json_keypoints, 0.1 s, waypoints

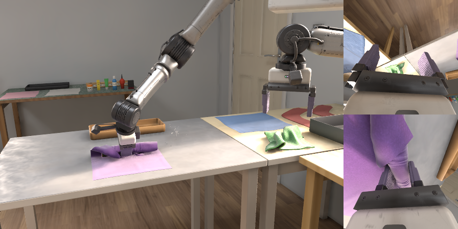R 333 -586 28, -37 -34 -86, -64 -58 50, 36. L 377 -45 226, 0 0 -100, 0 -100 0, 94. Base. Camera 1174 11 409, -87 -42 -25, -43 90 -2
{"right": {"points": [377.3, -545.1, 131.6, 350.6, -569.3, 13.8, 314.9, -602.0, 41.9]}, "left": {"points": [377.1, -45.2, 346.3, 377.1, -102.2, 226.3, 377.0, 11.8, 226.3]}, "base": [0.0, 0.0, 0.000]}

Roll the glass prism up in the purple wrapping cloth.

{"right": {"points": [371.9, -549.8, 135.8, 357.2, -563.3, 11.0, 305.4, -610.7, 47.2]}, "left": {"points": [377.0, -45.2, 346.3, 377.0, -102.2, 226.3, 377.0, 11.8, 226.3]}, "base": [0.2, 0.2, 0.001]}
